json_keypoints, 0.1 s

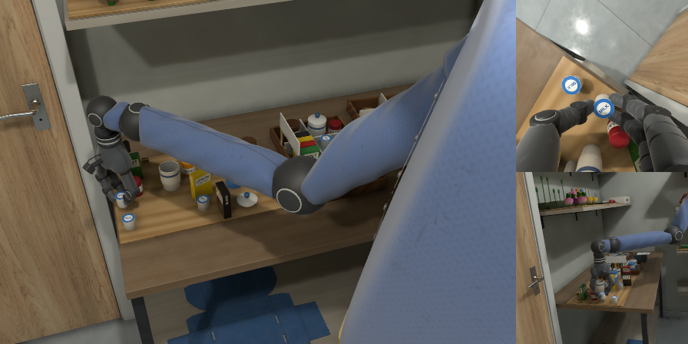R 959 -127 66, 1 0 -100, 100 -7 1, 19, tips 0 -22 176, 15 20 177, -15 20 177. Base. Camera 2 521 1021, 48 -62 -63, -80 -60 -2
{"arm": {"points": [957.6, -126.4, 186.1, 939.1, -125.4, 65.9, 978.3, -128.2, 66.3], "thumb": [0.0, -21.6, 175.7], "index": [15.2, 20.2, 177.5], "middle": [-15.2, 20.1, 177.2]}, "base": [0.0, 0.0, 0.000]}

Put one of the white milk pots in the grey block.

{"arm": {"points": [951.2, -126.5, 233.1, 946.3, -125.6, 112.5, 971.0, -127.4, 114.1], "thumb": [0.0, -9.4, 171.5], "index": [15.2, 8.5, 173.6], "middle": [-15.2, 10.4, 174.1]}, "base": [-0.2, -0.1, 0.000]}
